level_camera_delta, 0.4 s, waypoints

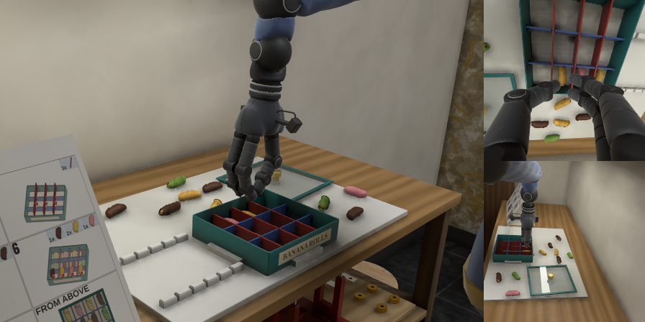R 44 442 1071, -7 99 -7, -67 -10 -74, 14, tips 0 -19 177, 15 17 178, -15 17 178. Base. Camera 533, 2 34 94, 100 -5 0

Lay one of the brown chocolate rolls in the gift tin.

R455500509499449499499t500500500i500500500m500500500 B500500500
